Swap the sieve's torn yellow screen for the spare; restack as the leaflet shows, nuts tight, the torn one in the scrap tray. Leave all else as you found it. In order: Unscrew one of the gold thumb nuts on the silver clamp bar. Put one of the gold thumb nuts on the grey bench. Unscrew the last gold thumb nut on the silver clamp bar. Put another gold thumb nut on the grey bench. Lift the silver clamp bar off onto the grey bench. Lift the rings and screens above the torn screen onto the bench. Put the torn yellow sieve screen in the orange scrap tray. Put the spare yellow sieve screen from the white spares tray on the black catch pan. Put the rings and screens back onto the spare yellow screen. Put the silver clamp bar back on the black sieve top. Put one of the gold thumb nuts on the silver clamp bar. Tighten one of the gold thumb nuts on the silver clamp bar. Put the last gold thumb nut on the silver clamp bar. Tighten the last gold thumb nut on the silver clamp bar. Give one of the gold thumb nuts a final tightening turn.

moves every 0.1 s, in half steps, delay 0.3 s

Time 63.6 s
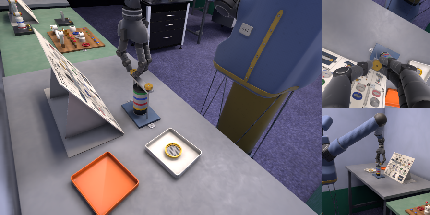C541 R485586405500600500588500453016t500480676i515516678m485519678e477464509

R503496496498406500500e513482496
R503496496500406500500
R505496497500406500500e515482492
R505496497498406500500
R504496499498406500500e515482496
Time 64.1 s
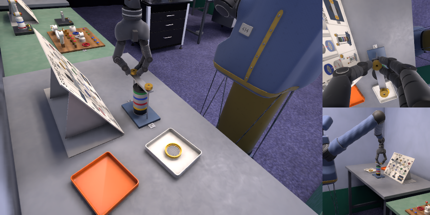C541 R484586404500600500592500539016t500480676i515516678m485519678e481458507

R504496499498406500500
R505496497500404500500
R506496499500402500500e520478491
R506496499498402500500
R506494499498402500500
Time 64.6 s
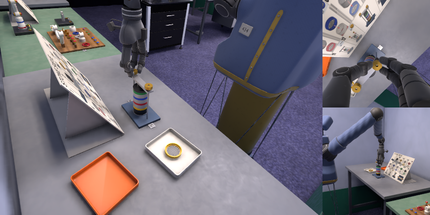C541 R485586404500600500526500597015t500480676i515516678m485519678e486452505

R504496501498402500500e520478491
R504496501498402500500
R504496501500402500500
R504496501500402502500
R504496501498406500500
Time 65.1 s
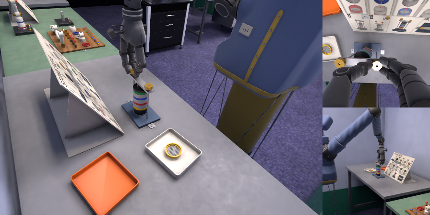C541 R485586404500600500437500578015t500480676i515516678m485519678e492446502

R504496503500422500500e485514508
R502496502500442500500e459540518
R500496500500468500500e461540519
R502492500e478524511
R504492499t500514495i500490496m500488495e490512503
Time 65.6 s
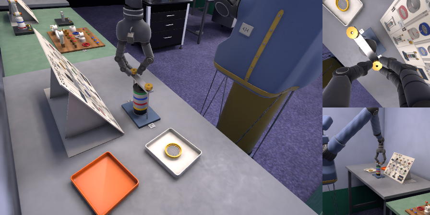C541 R486586404500600500400500501015t500480676i515516678m485519678e495443501

Rt500515494i500488495m500486495
Rt500511496i500492497m500489496
hold
R502496500
Re489512505
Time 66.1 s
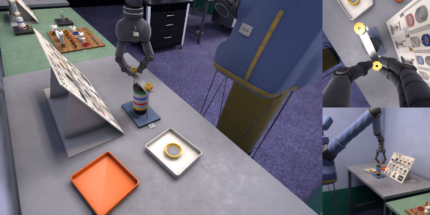C541 R486585404500600500401500487015t500480676i515516678m485519678e490448504

R504492501e481520507
R504484501e480520511
R504470499e492508513
R510454499500504500500e508490511
R518448499500510500500
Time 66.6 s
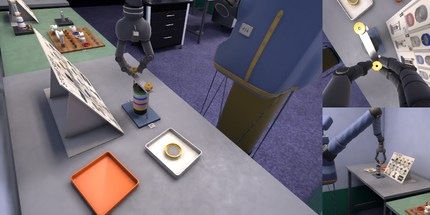C541 R485584404500600500401500487016t500479676i515516678m485519678e488450505

R534466501500518500500
R546490503502526500500
R552516502502532500500t500512496i500491497
R559536500500536500500t500514495i500489496m500487496
R558550502500536500500t500516494i500488495m500486495
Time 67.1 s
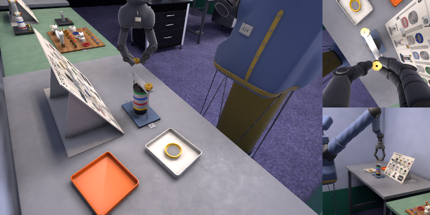C541 R489575404500600500400500495016t500479676i515516678m485519678e490447509

R558554504500534498500t500517493e479528475
R556556504500532498500
R556560502500532500500m500485494
R552562502500532500500
R552562503500530500500e479538463
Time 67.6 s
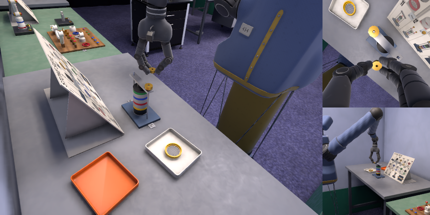C541 R504585405500600500404500528015t500480676i515516678m485519678e486452504

R550564503500530500500e482538459
R548566503500528500500e480542457
R544568502500526500500e478548454
R540572502500524500500e478550454
R530570502498516500500e482550459
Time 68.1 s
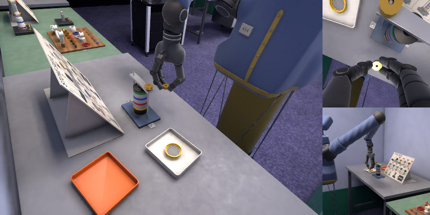C541 R518603405499600501417499555015t500480676i515516678m485519678e481461492

R518560503498508500500
R510542501500504500500
R504526501
R502510500
Rm500486495
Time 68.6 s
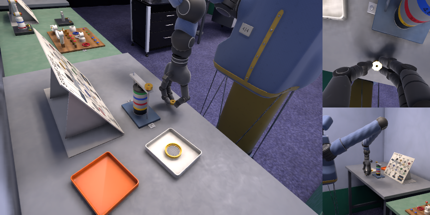C541 R526622406500600500428500569015t500480676i515516678m485519678e476474479

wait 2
R502504500t500512496i500491497m500490497
Rt500503499i500497499m500497499
R502502500t500499500i500501500m500501500
Rt500498500i500502500m500502500
Rt500497500i500504500m500503500
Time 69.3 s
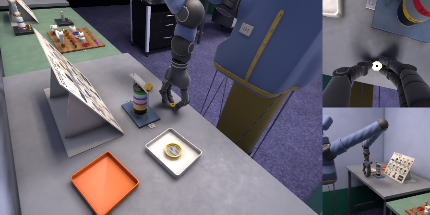C541 R527625406500600500428500570015t500480676i515516678m485519678e475476478

Rt500495500i500506500m500505500
Rt500493500i500509500m500506500
Rt500493501i500509501m500506501
Rt500493501i500509501m500506501
R502488500t500494501i500507501m500506501
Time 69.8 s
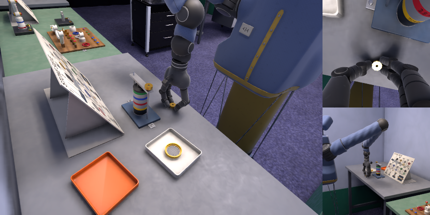C541 R527625406500600500428500570020t500477676i515519677m485521677e475476478

R502474500t500494501i500506501
R502456500500504500500t500501500i500500501m500499500
R502440498500508500500t500509498i500493498m500492498e514462528
R499428496500516500500t500501500i500499500m500499500
R497424492500528500500t500507499i500494499m500494499
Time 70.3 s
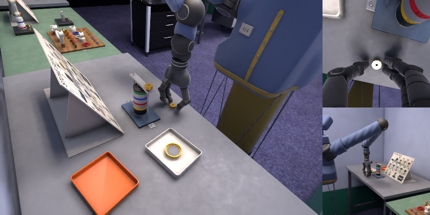C541 R526623406500600500428500570038t500469676i515529678m485529678e475475479

R492426489500542500500t500498501i500502501m500502501
R488428486502556500500t500504499i500497499m500497499e514468530
R486432484502568500500t500498501i500501501m500503501e514472526
R484436482502578500500e509480522
R482442481502584500500i500501501e503488519
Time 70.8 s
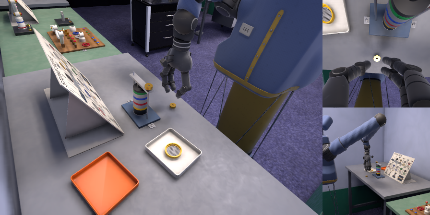C541 R525605404500600499446501584027t500475676i515525677m485523677e480464488

R481450481502588502500e500494514
R481458481502588502500e499500508
R481460479500590500500e497502506
R479466479500592500500e495504503
R479468479502594500500e496506499
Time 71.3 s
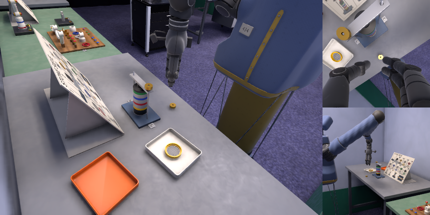C541 R520588400500600500518500598031t500473676i515526678m485526678e483458494

R481470479502594502500e494510497
R481472479502594502500e492510497
R481476481500596502500e493512495
R479478479500596502500e493512493
R479480479502596500500e491514491
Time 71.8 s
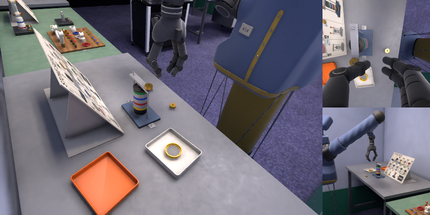C541 R513579394500600500588500548031t500473677i515526678m485526678e482459495

R481482479502596500500e492516489
R481486479500596502500e490518488
R479492479500596502500e494514489
R481504481500592500500e506496487
R482516481502586500500e502502484
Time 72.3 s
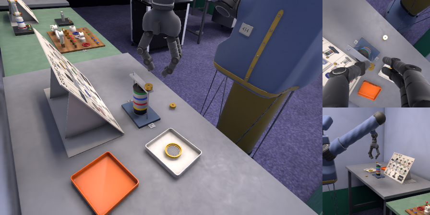C541 R507573389500600500591500459031t500473677i515526678m485526678e480462493

R488530486500566502500e488524482
R489546490500546502500
R495544495500526502500
R500536498
R504518501
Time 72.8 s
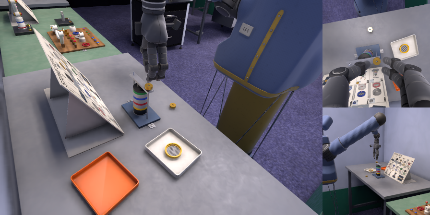C541 R501577384500600500533500406031t500473677i515526678m485526678e480464489

hold
hold
hold
hold
R504504499
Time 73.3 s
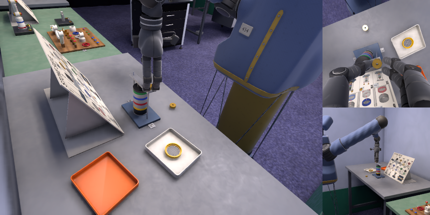C541 R500585384500600500522500402031t500473677i515526678m485526678e477469487

R506508499t500504500i500495500m500495500
Rt500505500i500494500
Rt500505500m500495500
Rt500505500i500494500m500494500
Rt500502500i500494500m500495500
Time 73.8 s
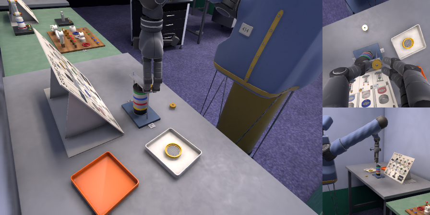C541 R500586383499600500522500402027t500475677i515524678m485524678e476470486

Rt500499500i500494500m500494500
Rt500499500i500494500m500499500
Rt500513495i500492496m500491496
Rt500526489i500484492m500483492
Rt500528487i500482491m500481491
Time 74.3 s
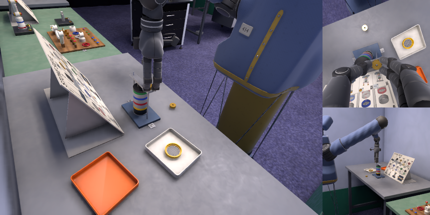C541 R500586383499600500522500402018t500477677i515517679m485518679e476470486

R504496501500498500500t500523490i500484493m500484493
R502496498500486500500
R502496498500470500500m500483493e504494501
R502496498500452500500t500524489i500482492m500482493
R502496498500442500500t500527487i500479491m500480492
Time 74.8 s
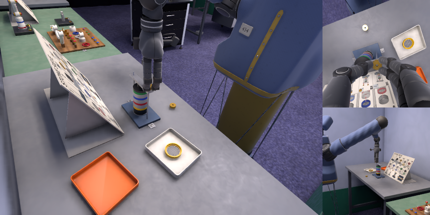C541 R500586384500600500524500403013t500480676i515515678m485517678e476470486

R502496498500440500500t500530485i500477489m500478490e506488501
R502496498498444500500t500531484i500476489m500477490
R502496498500464500500
R502496498500488500500
hold
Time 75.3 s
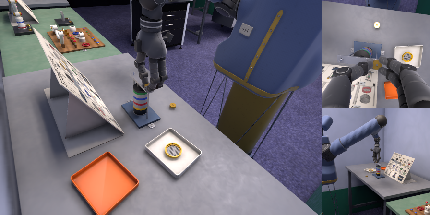C541 R500586384500600500565500424013t500481676i515515678m485516677e478467486

R504496499
R504496499500496500500t500528486i500479490m500479491
R504496499500470500500t500525488i500481492m500481492e506492499
R502496498500440500500t500523490i500483493m500483493
R505496497500420500500t500521491i500485494m500484494e513482496
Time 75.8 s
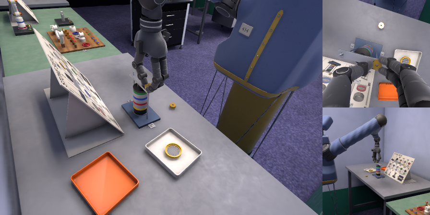C541 R500586384500600500573500432013t500481676i515515677m485516677e478467486

R505496497500410500500t500519492i500486494m500486495
R505496497498406500500t500519492i500487495m500487495e515480496
R505496497498404500500t500518493
R505496497498404500500e519478495
R507496497500404500500i500487495m500487495
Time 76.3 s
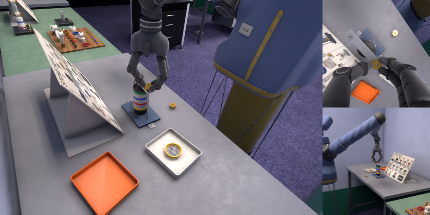C541 R500586383500600500600500491013t500480676i515515678m485516678e482462485

R507496497500402500500t500517493m500488495
R507494497498400500500i500488495e521476495
R506494499498402500500
R508496499498402500500
R508494499500402500500e523476493
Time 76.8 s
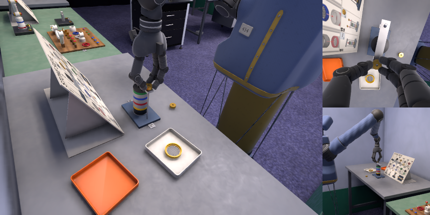C541 R500586383500600500566500575014t500480676i515516678m485517678e487455484

R508494501500402500500e528472490
R508494501500400500500e525474492
R508494501498400500500e525478494
R506494503498402500500e525478494
R506494503500402500500
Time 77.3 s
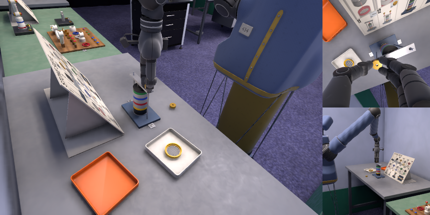C541 R500586383500600500478500598014t500480676i515516678m485517678e494448482

R506494503500402500500
R506494503500400500500e530478490
R504494503500400500500
R504492503500404500500
R502494502500420500500e498502502
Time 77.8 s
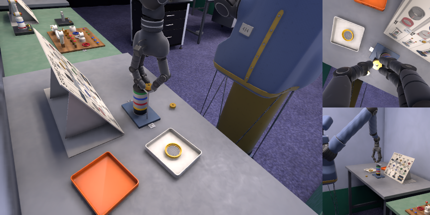C541 R501586383500600500408500540014t500480676i515516678m485517678e502441480

R502494502500440500500t500512495i500490496m500490496
R502494502500464500500t500504499i500497499m500497499
Rt500499500i500501500m500501500
R502492500500500500500t500498500i500502500m500502500
R502492500500510500500t500497500i500503500m500503500
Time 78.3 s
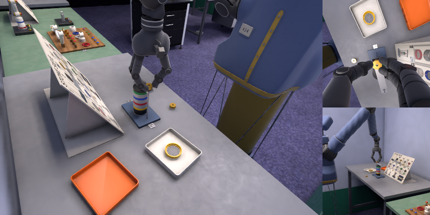C541 R501586383500600500406500467014t500480676i515516678m485517678e506438479

R504492499500534500500t500496500i500504500m500504500e471522508
R504494499500562500500t500495500i500508500m500506500e458532510
R502498498502582500500i500506500
R503498496502594500500t500498500
R503498496500598500500
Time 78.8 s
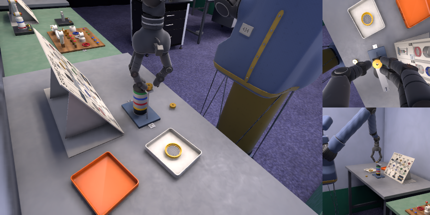C541 R501585383500600500402500482023t500476677i515521678m485522678e504439480

R502498498500598500500e471528506
R504498501502598500500
R502498498502598500500
R502500498502598500500e471532504
R502498498502598502500
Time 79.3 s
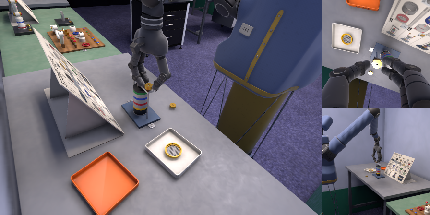C541 R500585383500600500425500566030t500473677i515526678m485525678e495446483

R502498500502598502500e475528503
R502498500500598500500
R502498500500598500500e475528504
R500500500502596500500
R502498498502596500500
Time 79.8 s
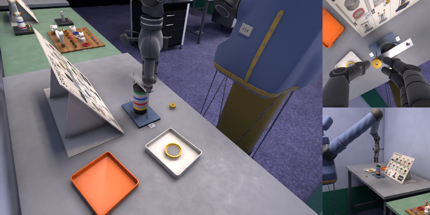C541 R500585383500600500510500599030t500473677i515526678m485525678e488454484

R502498500502596500500e480526501
R502498500502594502500
R504498501502592502500e484524502
R504498501500594500500
R502498502500596500500e481526503
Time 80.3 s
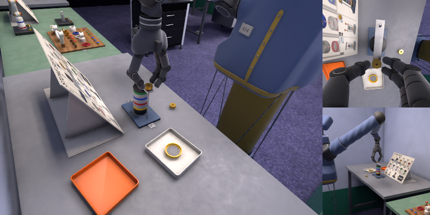C541 R500585383500600500585500552030t500473677i515526678m485525678e482461486

R502498502502594500500
R504498501502594500500
R506498499500594500500e486524502
R504498501500594500500
R504498501502594500500
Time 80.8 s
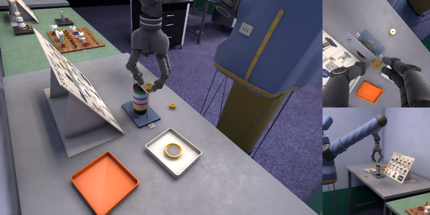C541 R500585383500600500594500465030t500473677i515526678m485525678e478467487

R504502501502596500500e486526496
R504502501502594500500
R506500501502592500500e488522500
R506502499500592502500t500503500i500496500m500497500e490518499
R504502499500580502500t500505500i500494500m500495500e508486499
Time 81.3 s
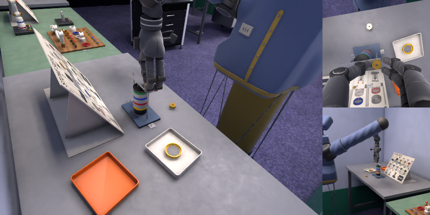C541 R500585384500600500530500405030t500473677i515526678m485525678e474473487

R502498500500564500500t500505500m500495500e526454500
R504494501500536500500t500505500i500494500m500495500e522462501
Rt500505500i500494500m500495500
Rt500505500i500494500m500499500
R502498500500498500500t500501499i500498499m500498499
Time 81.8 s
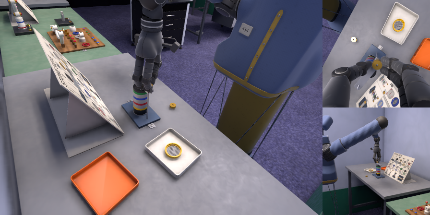C541 R500586384500600500459500409021t500478677i515521678m485521678e476471486

Rt500506497i500495497m500494497
Rt500513494i500490495m500489496
R502498498500496500500
R502498500500472500500t500512496
R502496500500442500500i500491497m500491497e508488501
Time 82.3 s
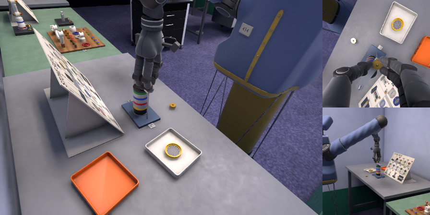C541 R500586384500600500458500409016t500480676i515518678m485520678e477469487

R500496500500420500500t500512495i500490497
R500496500498410500500t500514494i500489496m500489496e512480500
R500496498498406500500t500516494i500488496m500488496
R500496498500406500500t500516493i500487495m500487495e515480496
R500496498500406500500m500487496
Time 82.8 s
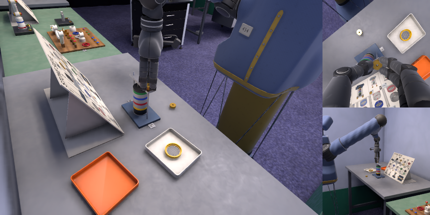C541 R500586384500600500504500400015t500481676i515517678m485519678e479466486

R501496496498404500500e517478496
R501496496498406500500
R501496496498406500500
R501496494498406500500e519478493
R503496494500406500500
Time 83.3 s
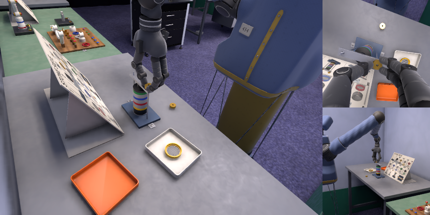C541 R499586384500600500581500442014t500481676i515517678m485518678e483460486

R503496494500406502500
R505496495498404500500e521478493
R505496495498402500500
R505494495498402500500e525476492
R505494495498402500500
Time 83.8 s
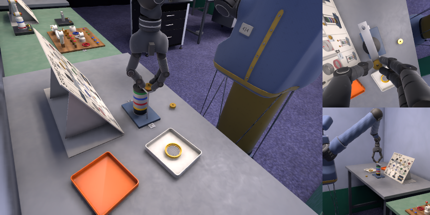C541 R499586383500600501596500528014t500481676i515517678m485518678e489453484

R507494497498400500500
R507494497498400500500e528476490
R507494497498402500500
R506494499498402502500
R506494499498400502500e532476488
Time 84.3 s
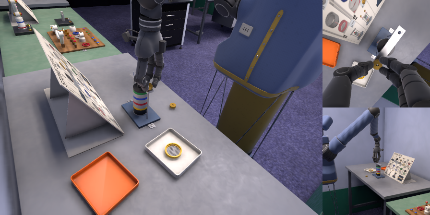C541 R500586382501600500533500594014t500482676i515517678m485519678e496446481

R506494499500400500500
R506494499500400500500
R506494501498402500500e530478488
R504494503498402500500
R504494501500402500500
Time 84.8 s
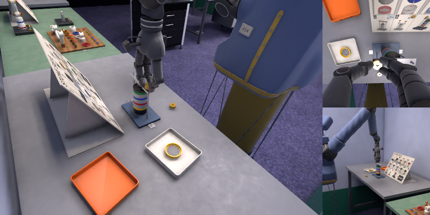C541 R500586382500600501442500582014t500482676i515517678m485519678e505439478

R504494501500402500500e537480485
R502492502498404500500
R502494502498418500500e491504505
R502494500500438500500t500512495i500490496m500490496e453526517
R502494500500466500500t500504499i500497499m500496499e453528517
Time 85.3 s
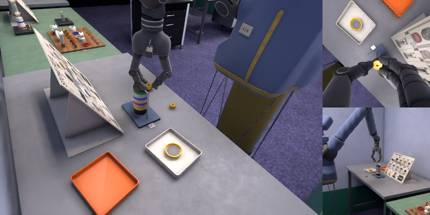C541 R501586383500600500400500502014t500481676i515517678m485519678e515432474

Rt500499500i500501500m500501500e468520512
R502494498t500499500i500502500m500503500e475518506
R502494498500508500500t500498500i500504500m500504500e477518507
R502492498500534500500t500497499i500504500m500505500e488510502
R502494500502562500500t500494500i500507500m500505500e490508501
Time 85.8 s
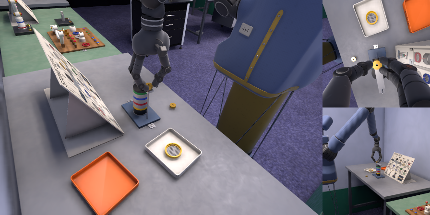C541 R501586383500600500407500464017t500479677i515518678m485520679e509435477

R502498498502582500500t500496500
R502500498500592502500
R502498498500596502500t500499500e467526507
R502498498500598500500
R503498496502598500500e469530504
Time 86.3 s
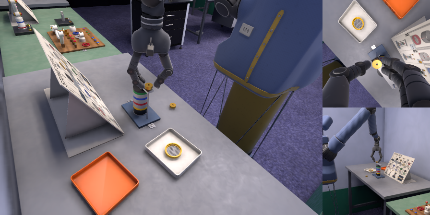C541 R501585383500600500401500514029t500474676i515525678m485526678e505439479

R502498498502596500500
R502498498502598500500e471528504
R502498500500598500500
R502498500500598500500e471528504
R502500500502596500500
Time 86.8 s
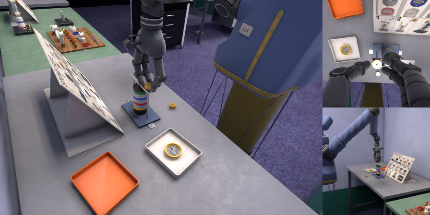C541 R500585383500600500452500588030t500473676i515526678m485526678e496446482

R502498498502596500500
R502500500502598500500e475530503
R500498502502598502500
R504498501502598502500
R504498501500596500500e479528503
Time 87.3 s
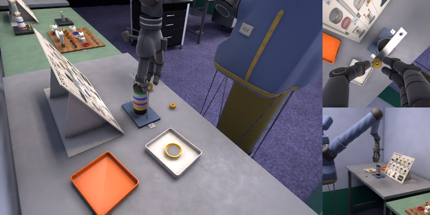C541 R500585382500600500543500590030t500473676i515526678m485526678e488453484

R502498500500598500500
R502498500502598500500e480528501
R502498500502598500500
R504498501502594500500e482526501
R504498503502594500500
